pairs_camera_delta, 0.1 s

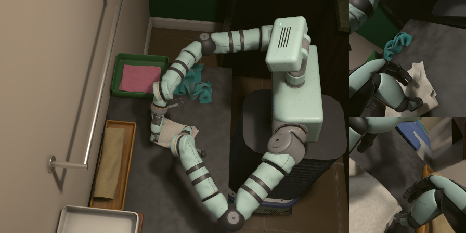R -70 72 1556, -7 46 88, -28 84 -46, 32, tips 12 17 104, 18 62 105, 3 62 105. L 48 100 1544, -2 46 89, -10 88 -46, 35, tips 13 -16 104, 18 -63 105, 4 -63 105. Base. Camera 1471, 2 -46 -89

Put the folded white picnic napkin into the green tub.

R: position x=-1 y=+11 z=+4 rotation rx=-0.4 ry=-0.4 rz=-0.3 grip=+1 thumb thumb_x=+0 thumb_y=+1 thumb_z=+0 index index_x=+0 index_y=+0 index_z=+0 middle middle_x=+0 middle_y=+0 middle_z=+0 | L: position x=-5 y=+9 z=+5 rotation rx=-0.6 ry=+2.8 rz=+5.3 thumb thumb_x=+0 thumb_y=+0 thumb_z=+0 index index_x=+0 index_y=+0 index_z=+0 middle middle_x=+0 middle_y=+0 middle_z=+0
